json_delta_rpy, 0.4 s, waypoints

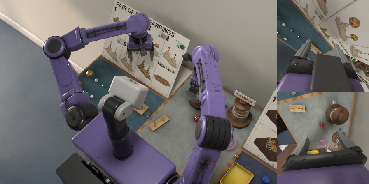R 465 -8 210, 1 0 -100, 100 6 1, 94. L 460 310 167, 0 0 -100, 68 -73 0, 80. Base. Camera -253 -454 1445, 37 42 -83, 68 -73 -7

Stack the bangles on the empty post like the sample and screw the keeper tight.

{"right": {"position": {"x": -48.8, "y": -25.5, "z": 25.2}, "rotation": {"roll": -0.2, "pitch": 0.7, "yaw": 0.0}}, "left": {"position": {"x": 0.0, "y": -0.1, "z": 0.1}, "rotation": {"roll": 0.1, "pitch": -0.1, "yaw": 0.0}}, "base": {"forward": 0.1, "left": 0.0, "turn_left": 0.0}}
